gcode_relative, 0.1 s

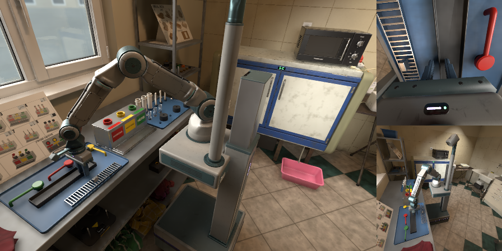R 414 443 824, 0 1 -100, 100 5 0, 26. Base. Camera -289 776 1483, 41 -74 -52, -86 -51 5

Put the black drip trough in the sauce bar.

G91 G1 X0.0 Y0.0 Z0.0 A0.0 B0.0 C0.0 S0.2
